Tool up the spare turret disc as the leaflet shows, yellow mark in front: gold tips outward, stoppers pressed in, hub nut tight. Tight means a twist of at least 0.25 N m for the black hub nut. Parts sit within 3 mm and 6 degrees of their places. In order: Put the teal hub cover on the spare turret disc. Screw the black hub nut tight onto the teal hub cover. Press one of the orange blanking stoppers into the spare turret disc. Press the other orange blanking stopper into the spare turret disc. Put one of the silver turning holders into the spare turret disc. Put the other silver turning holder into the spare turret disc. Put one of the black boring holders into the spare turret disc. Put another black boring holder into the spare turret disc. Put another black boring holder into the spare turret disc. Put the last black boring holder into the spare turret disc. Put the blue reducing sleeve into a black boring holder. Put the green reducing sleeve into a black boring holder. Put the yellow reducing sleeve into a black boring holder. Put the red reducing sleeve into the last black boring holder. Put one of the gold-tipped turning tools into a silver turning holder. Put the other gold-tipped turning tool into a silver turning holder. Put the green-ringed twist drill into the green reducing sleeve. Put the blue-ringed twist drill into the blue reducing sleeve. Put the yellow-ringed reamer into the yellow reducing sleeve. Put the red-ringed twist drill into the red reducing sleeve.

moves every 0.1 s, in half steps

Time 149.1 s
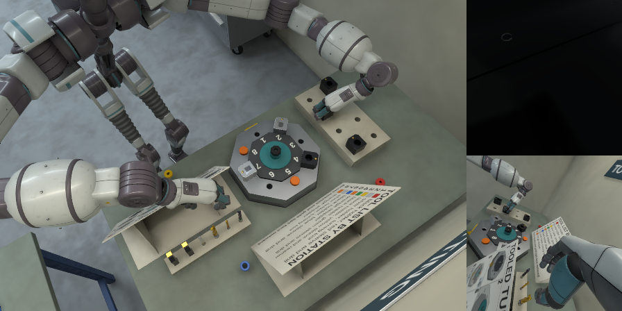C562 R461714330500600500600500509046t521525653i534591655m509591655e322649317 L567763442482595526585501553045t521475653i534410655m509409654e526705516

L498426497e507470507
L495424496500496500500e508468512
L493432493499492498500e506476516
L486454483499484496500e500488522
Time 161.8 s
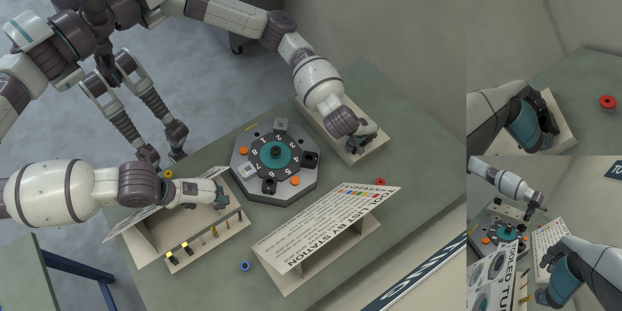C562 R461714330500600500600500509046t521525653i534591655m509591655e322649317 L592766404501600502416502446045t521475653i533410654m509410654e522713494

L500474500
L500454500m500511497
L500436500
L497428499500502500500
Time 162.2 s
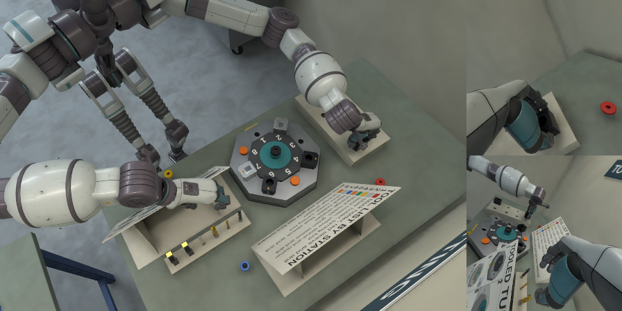C562 R461714330500600500600500509046t521525653i534591655m509591655e322649317 L592757404502600502416502446045t521475653i534410655m509410655e523710495

L494436502500506500500
L488454503500512500500
L479474505501518502500
L469486504501526502500e506494542
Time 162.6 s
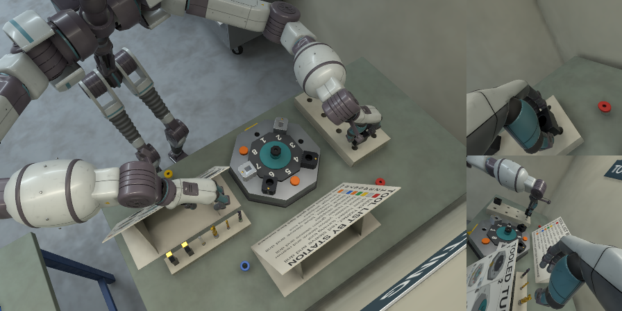C562 R461714330500600500600500509046t521525653i534591655m509591655e322649317 L589750404501600502410502456045t521475653i534410655m509410655e525707498

L463492506500532500500e506494552
L458490506498536501500e503496558
L458490506498536501500e502496557
L458492506499536503500e501496555
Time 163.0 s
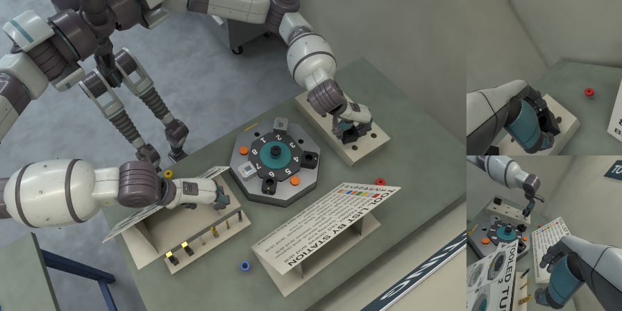C562 R461714330500600500600500509046t521525653i534591655m509591655e322649317 L580749405502600501402502480044t521475653i534410655m509410655e525706510

L458494506501538502500e500494553
L458490506498538501500e499492552
L458490506498536501500e497494553
L460490508499536503500e497492550
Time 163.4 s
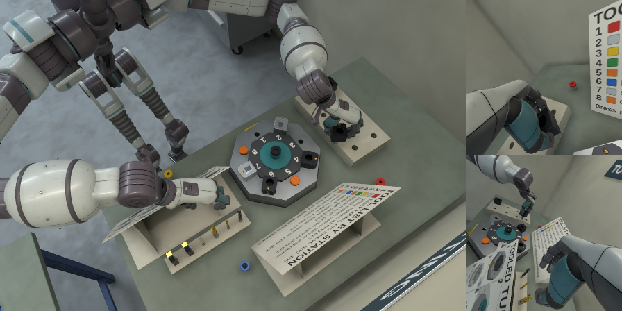C562 R461714330500600500600500509046t521525653i534591655m509591655e322649317 L571748406502600501400502508044t521475653i534410655m509410655e525705521

L458492506499536503500e496490548
L460492505498536501500e495490547
L460490505498536501500e495488547
L460490508498538501500e494488545
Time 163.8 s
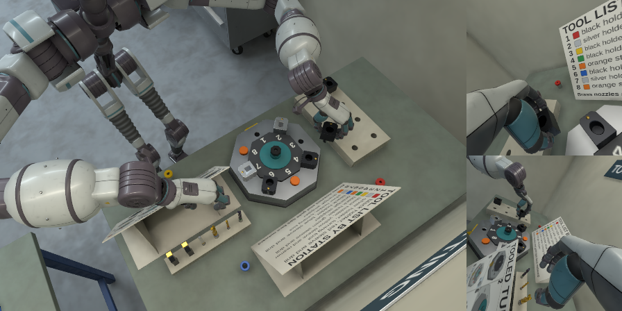C562 R461714330500600500600500509046t521525653i534591655m509591655e322649317 L563748408502600501406501534044t521475653i534410655m509410655e524703531

L458490506498538501500e495488542
L458492506498536501500e494488538
L458492506499536503500e495486535
L461490507498536501500
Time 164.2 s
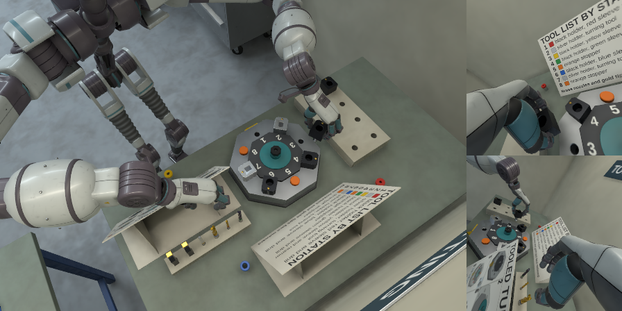C562 R461714330500600500600500509046t521525653i534591655m509591655e322649317 L554747409501600500419501559044t521475653i534410655m509410655e523701539

L461492507500536500500
L460492505500536500500
L460490505498536501500
L465494505498532501500
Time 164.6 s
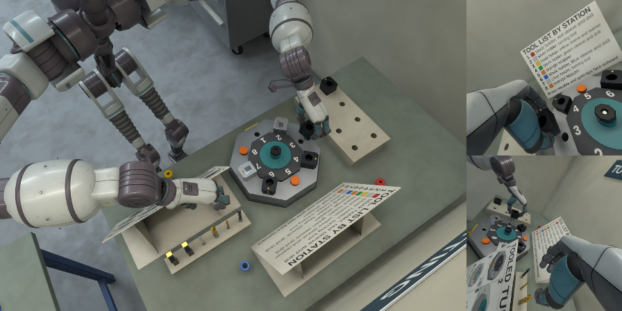C562 R461714330500600500600500509046t521525653i534591655m509591655e322649317 L546747410502600499437501578044t521475653i534410655m509410655e522699546

L472500505499526503500
L483508504499518503500
L491518501
L496516501500504500500
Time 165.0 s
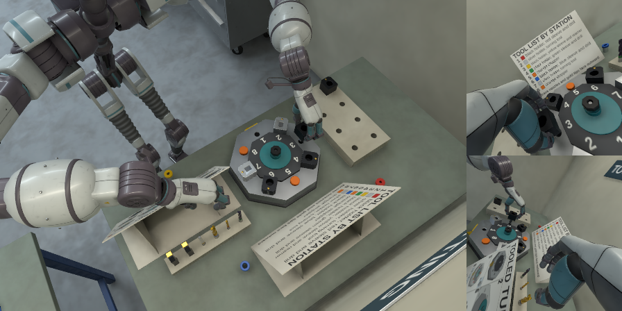C562 R461714330500600500600500509046t521525653i534591655m509591655e322649317 L542750411501600499446501584044t522475653i534410655m509410655e521699549

L497506499
L500496500500500500500
hold
L498494501
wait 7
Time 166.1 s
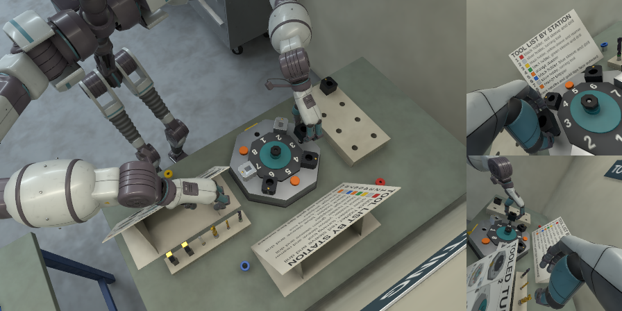C562 R461714330500600500600500509046t521525653i534591655m509591655e322649317 L542751411501600499447501585044t521475653i534410655m509410655e520699549

L497496499501500497500
L496498498501500494500t501479496
L494498499501500494500
L497496499501500494500
